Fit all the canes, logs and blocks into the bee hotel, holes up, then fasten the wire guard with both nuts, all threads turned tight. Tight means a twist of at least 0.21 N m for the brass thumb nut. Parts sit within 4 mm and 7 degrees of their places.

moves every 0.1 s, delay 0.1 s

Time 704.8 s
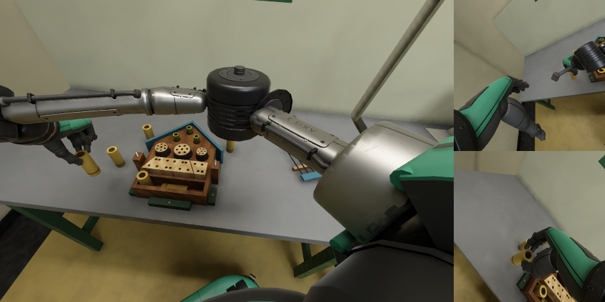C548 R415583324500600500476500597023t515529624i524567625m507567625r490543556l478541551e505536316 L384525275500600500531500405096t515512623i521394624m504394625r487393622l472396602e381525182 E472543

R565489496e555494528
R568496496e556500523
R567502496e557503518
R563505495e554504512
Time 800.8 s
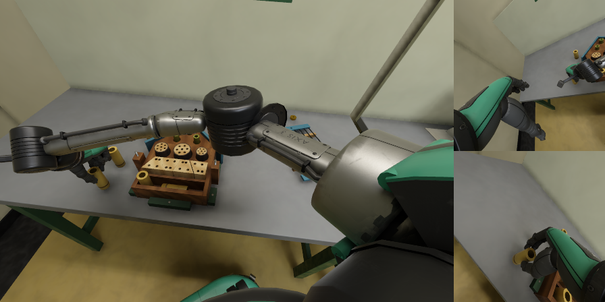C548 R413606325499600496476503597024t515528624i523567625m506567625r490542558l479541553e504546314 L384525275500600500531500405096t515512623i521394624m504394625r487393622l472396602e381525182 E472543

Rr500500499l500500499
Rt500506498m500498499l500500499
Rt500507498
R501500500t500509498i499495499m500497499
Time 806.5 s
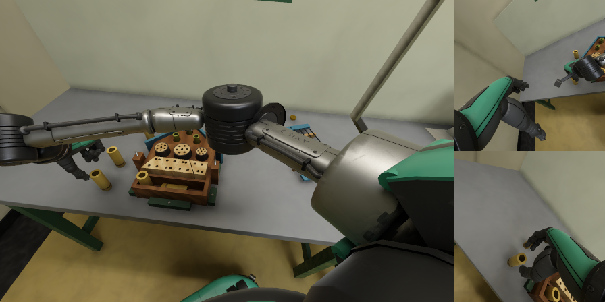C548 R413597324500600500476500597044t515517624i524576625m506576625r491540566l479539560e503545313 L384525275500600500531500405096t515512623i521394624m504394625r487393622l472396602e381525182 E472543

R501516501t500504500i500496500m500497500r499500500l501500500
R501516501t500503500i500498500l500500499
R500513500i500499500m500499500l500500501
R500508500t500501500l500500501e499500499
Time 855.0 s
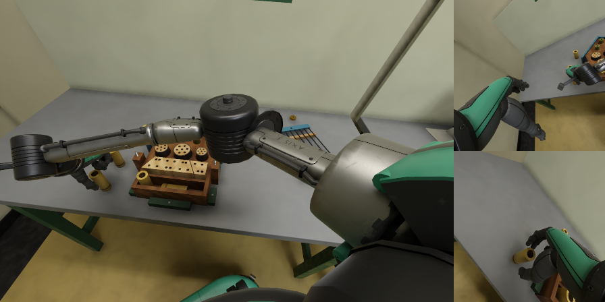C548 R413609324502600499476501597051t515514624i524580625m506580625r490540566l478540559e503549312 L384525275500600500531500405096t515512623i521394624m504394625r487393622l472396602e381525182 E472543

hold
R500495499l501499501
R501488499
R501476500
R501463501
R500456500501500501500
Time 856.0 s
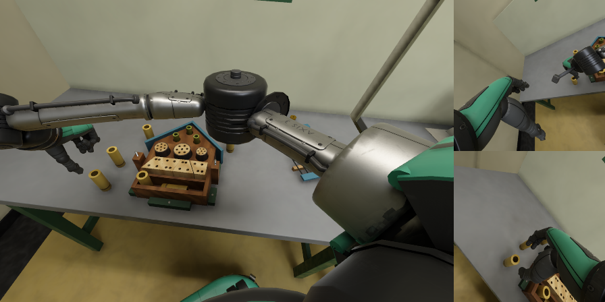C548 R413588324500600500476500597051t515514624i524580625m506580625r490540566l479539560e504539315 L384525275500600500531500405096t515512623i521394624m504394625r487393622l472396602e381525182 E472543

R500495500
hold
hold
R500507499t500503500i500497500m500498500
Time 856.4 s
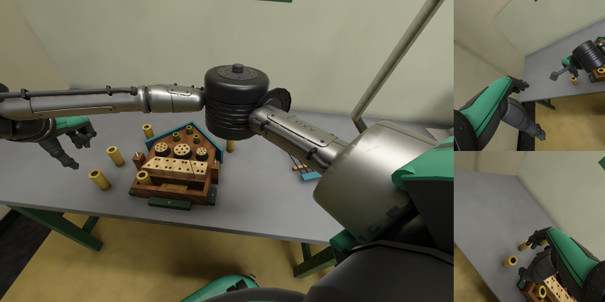C548 R413584324500600500476500597051t515514624i524580625m506580625r490540566l479539560e504538315 L384525275500600500531500405096t515512623i521394624m504394625r487393622l472396602e381525182 E472543

R499515499i500499500m500499500
R499524500t500507500i500497500m500497500r500501498l500500499
R499528501501500501500t500500501i500499500m500501500r500501500l500501500
R499523500t500504500i500497500m500498500l500500499
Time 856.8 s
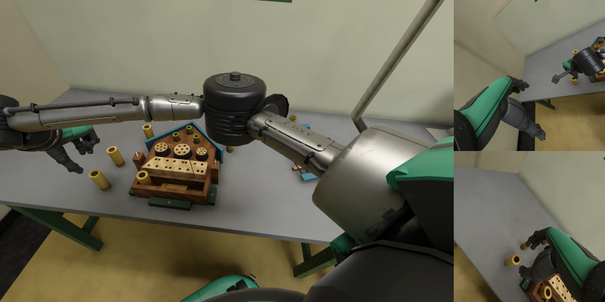C548 R413591324500600500476500597045t515518624i524578625m506578625r490540565l479539559e504541314 L384525275500600500531500405096t515512623i521394624m504394625r487393622l472396602e381525182 E472543

R500514500t500499500i500499500r500500501l500500501
R500506500t500504499i500498500l501500500
R501503500t500499500i500499500l500500501
R500501500
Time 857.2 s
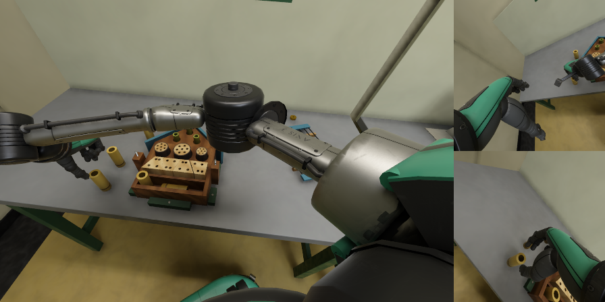C548 R412597324499600500476500597042t515520624i524576625m506576625r490541566l479539559e504544314 L384525275500600500531500405096t515512623i521394624m504394625r487393622l472396602e381525182 E472543

R500501500
Ri500501500
hold
hold
R501505500t500502500i500499500
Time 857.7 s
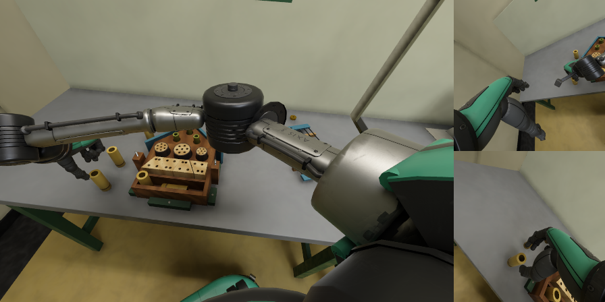C548 R412597324499600500476500597043t515518624i524576625m506576625r490541566l478539560e504544314 L384525275500600500531500405096t515512623i521394624m504394625r487393622l472396602e381525182 E472543

R501511500499500499500t500506499i500497500m500498500r500500499l501500499e499500499
R500516501t500503500i500496500m500496500r500499500l501500500e498503497
R500516501t500504500i500498500m500498500l500500499
R500514499t500500501i500498500l500500501
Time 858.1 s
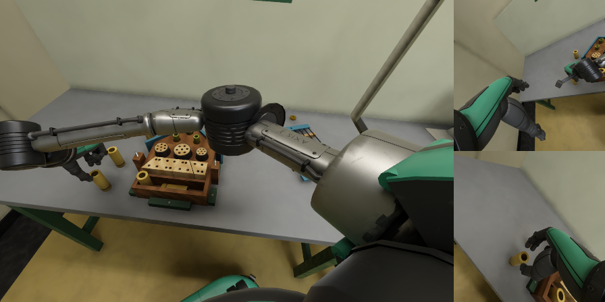C548 R412602325501600499476501597036t515522624i524573625m506574625r490540566l479539560e503545313 L384525275500600500531500405096t515512623i521394624m504394625r487393622l472396602e381525182 E472543

R500509499t500501500i500499500l501500500
R500504500t500505499i500496500m500497500r500501499l500500499
Rt500501499i500498500m500499500r500501500l500500499
Rt500502500i500499500
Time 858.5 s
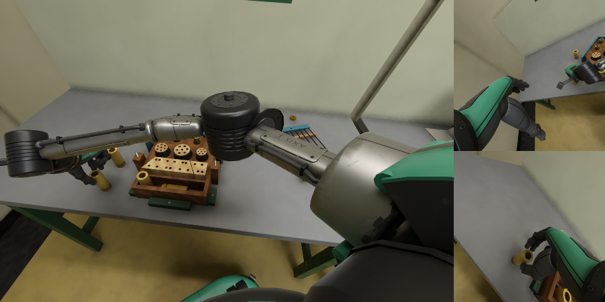C547 R412606324500600499476501597031t515525624i524570625m506572625r490540566l479539559e503547312 L384525275500600500531500405096t515512623i521394624m504394625r487393622l472396602e381525182 E472543

Rt500506499i500498499m500498499r500500499l500500499
Rt500503500i500495500m500496500r500500501l500500501
Ri500496500
Rt500497501i500502501m500497501r500500501
Ri500501500
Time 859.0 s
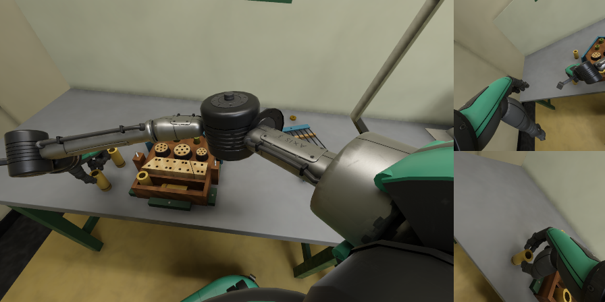C547 R412606324500600499476501597026t515527624i524567625m506569625r490540566l478539559e503547312 L384525275500600500531500405096t515512623i521394624m504394625r487393622l472396602e381525182 E472543

Rt501504499i500497499m500499499r500500499l501500499
Rt501510498i499493499m500497499r500500497l501500497
Rt501513497i499492499m500496499
Rm500496499r500500497l501500497
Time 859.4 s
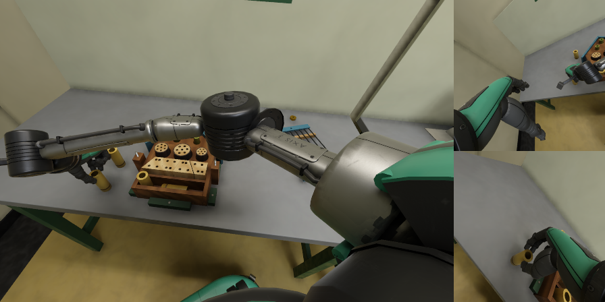C547 R412606324500600499476501597024t515528624i524567625m506567625r490540565l479539559e503547312 L384525275500600500531500405096t515512623i521394624m504394625r487393622l472396602e381525182 E472543

Rt501511497i499492498m500495498r500500497l501500497
Rr500500497
Rr500500497l500500498
Rm500496499r500500497l500500498
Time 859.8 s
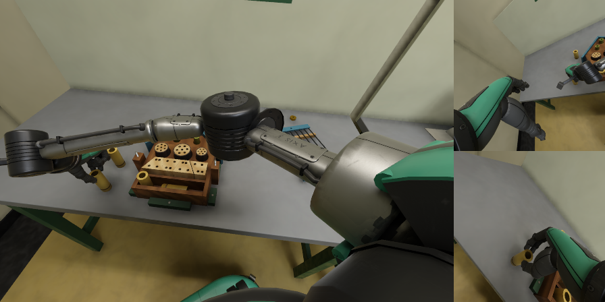C547 R412606324500600500476501597023t515529624i524566626m506567624r490540561l479539555e503547312 L384525275500600500531500405096t515512623i521394624m504394625r487393622l472396602e381525182 E472543

hold
Rr500501497l500501498
hold
hold
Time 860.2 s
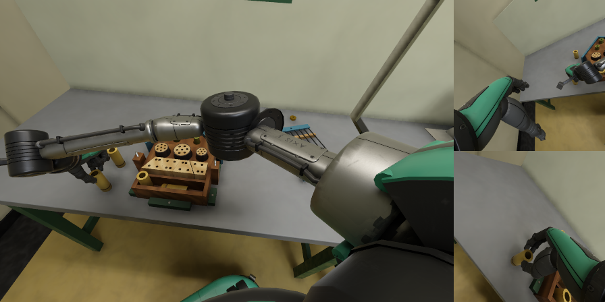C547 R412606324500600499476501597023t515529624i524566626m506566625r490540558l479540553e503547312 L384525275500600500531500405096t515512623i521394624m504394625r487393622l472396602e381525182 E472543

R500494500
R500485500t501510498i499493498r499501499l500501499
R500470500
R501457499r500501499
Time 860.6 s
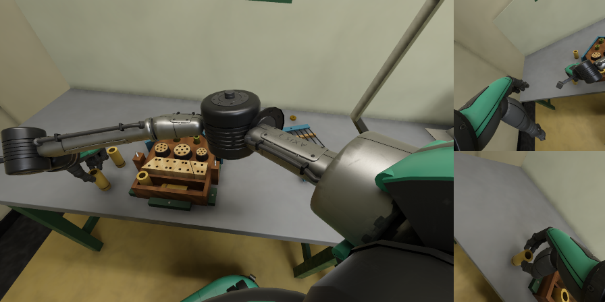C548 R412603324500600500476501597023t515528624i524566626m506566625r490541557l479541552e503546313 L384525275500600500531500405096t515512623i521394624m504394625r487393622l472396602e381525182 E472543

R505444499t501510498i499494499m500497499r500502499l500501500e503473508
R512441499t501509498m500498499e509462512
R532453498t501508498i499495499e527468521
R552471497t501507498e544482527
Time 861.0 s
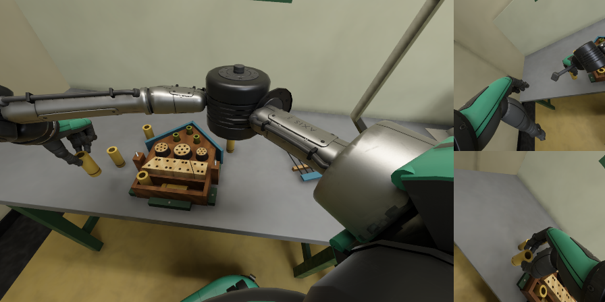C548 R414583324500600500476500597023t515528624i524566626m506566625r490543556l478542551e505536316 L384525275500600500531500405096t515512623i521394624m504394625r487393622l472396602e381525182 E472543

R565487496t501506499i500495499m500498500r500500501e555496528
R568496496m500499500r500499501l501499501e557501523
R568502496e557504518
R564505495i499496499r500500501e556504513
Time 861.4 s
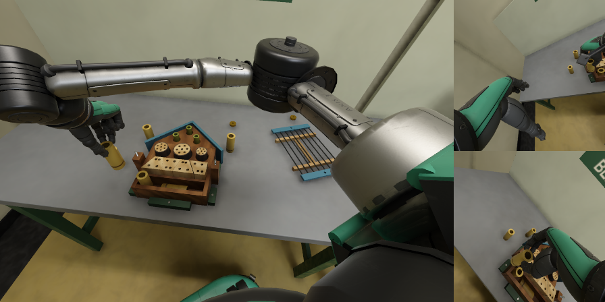C548 R438575323500600500476500597024t515528624i524566626m506567625r490543556l478542551e525532326 L384525275500600500531500405096t515512623i521394624m504394625r487393622l472396602e381525182 E472543

R553512496500500499500t501505499r500500501l500500501e547506507
R540515497t501504499i499497499m500499500r500500502l500500502
R523516498t501503499r500499502l500499502
R510513499r500499502l501499502
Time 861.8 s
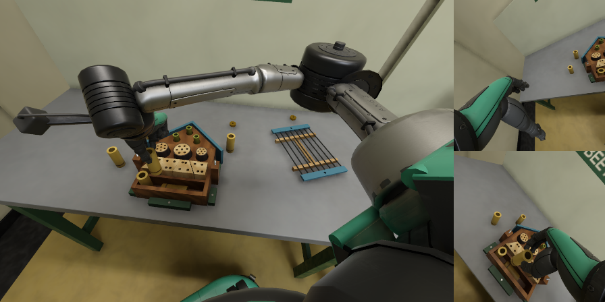C548 R459579321499600500476499597024t515528624i524566626m506567625r490542558l478541553e545534330 L384525275500600500531500405096t515512623i521394624m504394625r487393622l472396602e381525182 E472543

R502508500t501504499r500499502
R501504500t501507499i499496499m500499499r500500501
Rt501508498i499495499m500498499r500501499l500501499
Rt501508498r500501498l500501498
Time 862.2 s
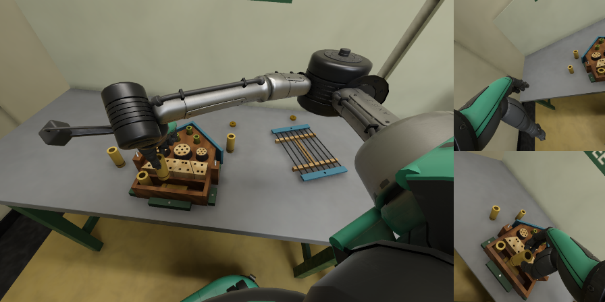C548 R462582321500600500476500597024t515527624i524566626m506567625r490541560l479540555e547536330 L384525275500600500531500405096t515512623i521394624m504394625r487393622l472396602e381525182 E472543

Rt501508498i500494498m500497499r500501497
R500500500l500501498
Rr499501498
Rt501509498
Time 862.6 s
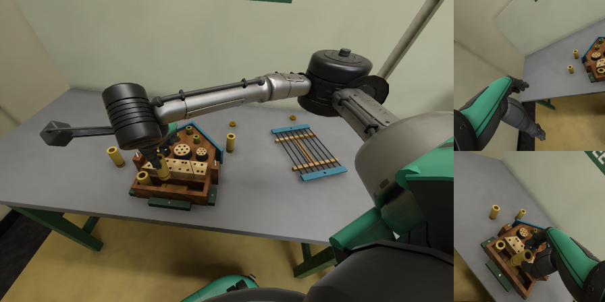C548 R462583321500600500476500597023t515528624i524566625m506566625r490542558l478541552e547536330 L384525275500600500531500405096t515512623i521394624m504394625r487393622l472396602e381525182 E472543

Rt501510498i498493499m500497499l500500499
R501502500500500502500r500500499
R502506500501500503500
R502510500t501509498i499493498
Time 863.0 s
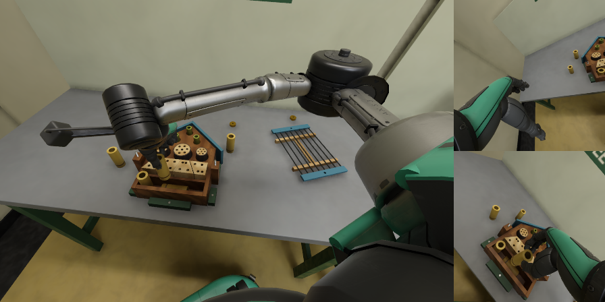C548 R462583321499600500476500597023t515528624i524566626m506566625r490543556l478542551e548536330 L384525275500600500531500405096t515512623i521394624m504394625r487393622l472396602e381525182 E472543

R501512500500500501500t501507498i499494498m500498499
R498512500t500506499i499495499m500499500
R497510501t500505499r500500501l501499501
R497507500t501506499r500499502l501499502
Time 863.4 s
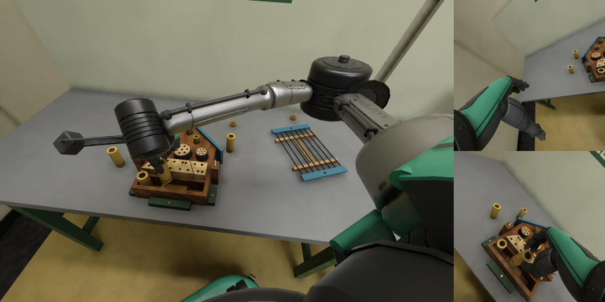C548 R462587321497600500476499597023t515528624i524566626m506566625r490543556l478542551e549539330 L384525275500600500531500405096t515512623i521394624m504394625r487393622l472396602e381525182 E472543

R498505500
Rt501505499i500496499
Rt501504499m500499500r500500501l500500501
Ri500497499r500500502l500500502
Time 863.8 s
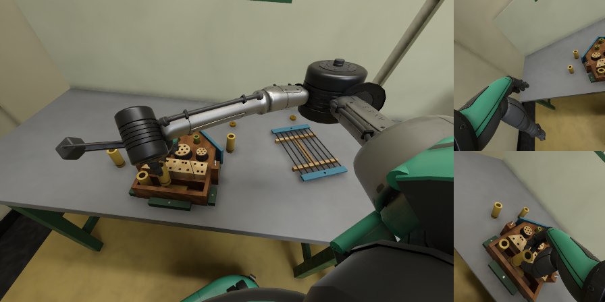C548 R461590321497600500476499597024t515528624i524566626m506567625r490542558l479541553e548540330 L384525275500600500531500405096t515512623i521394624m504394625r487393622l472396602e381525182 E472543

Rt501503499m501500500r500499502
Rr500499502l501499502
Rt501505499
Rt501508499i499495499m500497499l501500500
R500501500t501509498r500501498l500501498
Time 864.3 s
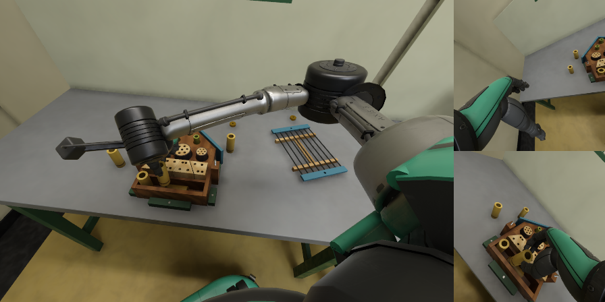C548 R461590321497600500476499597025t515527624i524566626m507567625r490541561l479540555e548540330 L384525275500600500531500405096t515512623i521394624m504394625r487393622l472396602e381525182 E472543

R500502500501500499500i499494498
R500504500t501507498r500501497l500501498
R500506500t501506499i499495499
R500508500m500498499
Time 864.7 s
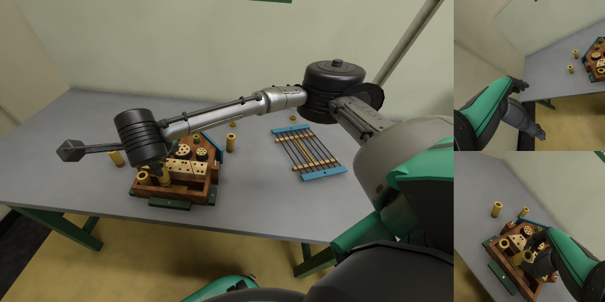C548 R461591321498600501476498597023t515528624i524566625m507567625r490542559l478541553e547540330 L384525275500600500531500405096t515512623i521394624m504394625r487393622l472396602e381525182 E472543

R500507500t501508499i499495499
R500504500t501507499
Rt501506499i499496499
Rt501505499m500499500r500500501
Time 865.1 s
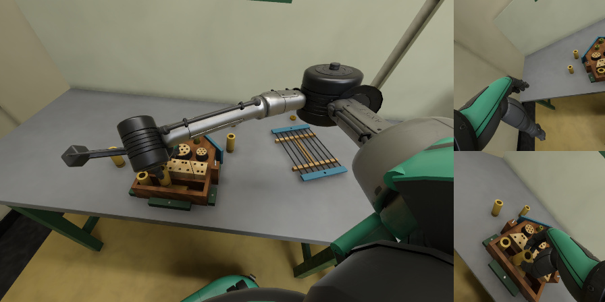C548 R461593321498600501476499597024t515528625i524566626m507567625r490542558l478541553e547541330 L384525275500600500531500405096t515512623i521394624m504394625r487393622l472396602e381525182 E472543

Rt501504499i500497499l500499501
Rt500503499m499500500r500499502l500499502
Ri500498499r500499503l501499503
R501501500
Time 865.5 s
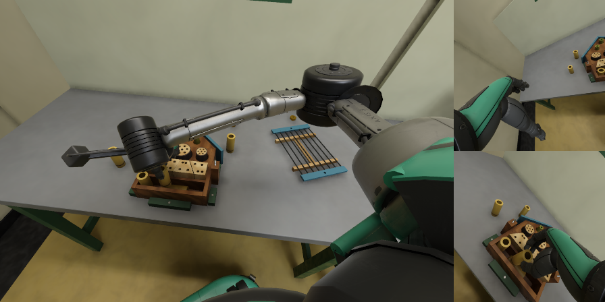C548 R461593321498600501476499597024t515527625i524566626m506567625r490542559l478540554e548541330 L384525275500600500531500405096t515512623i521394624m504394625r487393622l472396602e381525182 E472543

R501504500t501506499i499496499m500499500
R500509500499500499500t501509498i499495499m500497499r500500499l500500499e499500500
R500514500t501510498i499494499r500500497l500500498
R500515500
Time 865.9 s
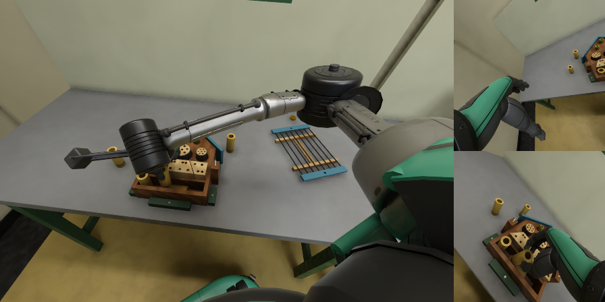C548 R462595321499600501476499597024t515528624i524566625m506567625r490541561l479540556e547542330 L384525275500600500531500405096t515512623i521394624m504394625r487393622l472396602e381525182 E472543

R501512500t501508498r500501497l500501498
Rt501507498l500501498
Rt501506499
R500500500i499495499m501499500
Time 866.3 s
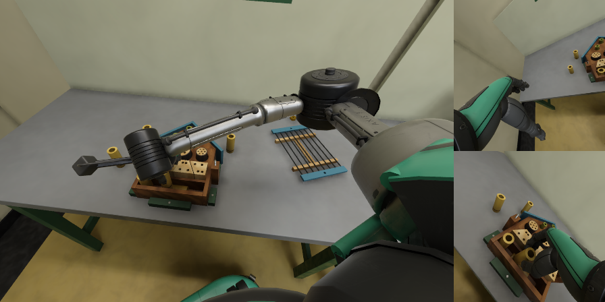C547 R462600322499600500476500597023t515528624i524566626m506566625r490542558l478541553e547543329 L384525275500600500531500405096t515512623i521394624m504394625r487393622l472396602e381525182 E472543

Ri499494499
Rt501506499i499495499
R500499500t501505499i499496499r500500501l500500501
R500495500t501504499m499500500r500500502l501500502
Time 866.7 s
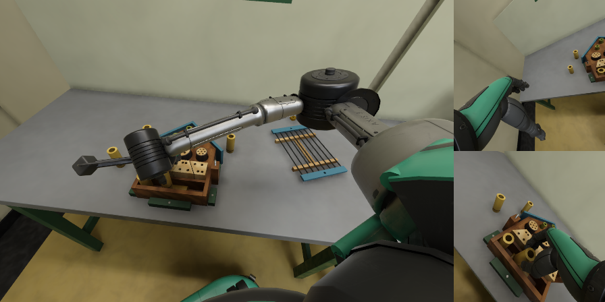C547 R462600322499600500476500597024t515528625i524566626m506566625r490542557l478541552e547543329 L384525275500600500531500405096t515512623i521394624m504394625r487393622l472396602e381525182 E472543

R500489500t501503499i499497499r500499503l501499503
R500482500r500499503
R500478499m501500500l500499502
R500481499t501506499i500495499m501499500
